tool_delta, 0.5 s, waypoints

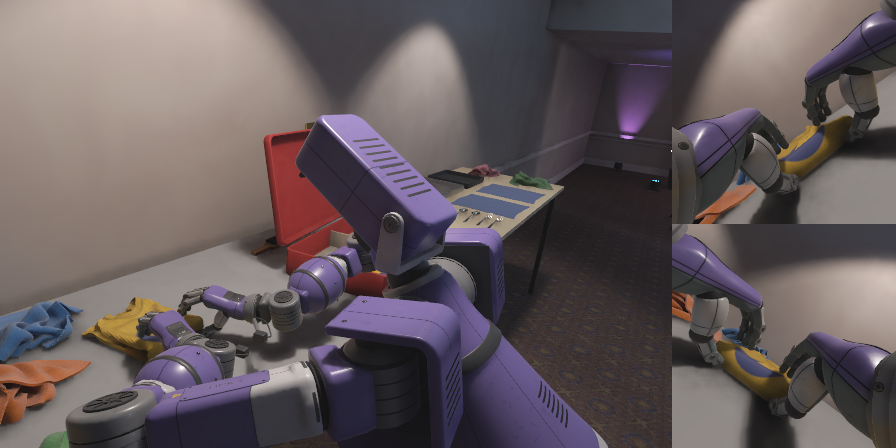R -275 568 940, -69 71 14, -69 -71 14, 41, tips 15 19 124, 21 75 125, 4 75 125, -12 75 122. L -317 568 856, -53 71 46, 53 71 -47, 42, tips 15 -18 124, 21 -75 125, 4 -75 126, -12 -75 122. Base. Camera 604, 3 31 95, 100 -9 0

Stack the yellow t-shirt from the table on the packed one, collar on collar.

R500497504500500500484t500507500i500492500m500490500r500488500 L499502504500500500481t500491500i500508500m500512500r500512500 B500500500
